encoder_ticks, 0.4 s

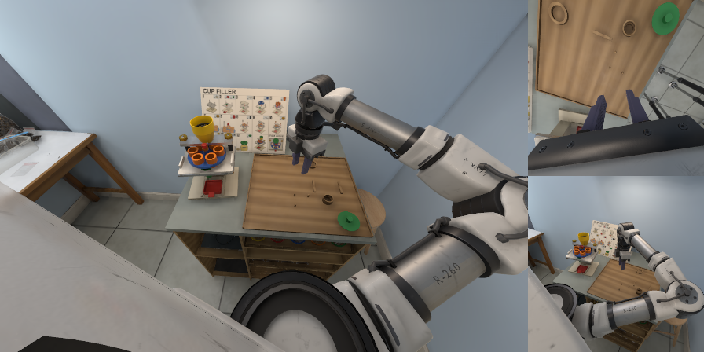R joints 47 103 -76 115 -72 97 106, 651 92 1010, 0 0 -100, -57 -82 0, 36. Torso joints 610. Base. Camera 242 33 1400, 61 28 -74, 41 -91 0
2586,3216,1188,3362,1224,3152,3252,36,610,0,0,2048

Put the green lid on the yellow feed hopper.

2737,3160,1156,3410,1165,3138,3118,36,610,0,0,2048
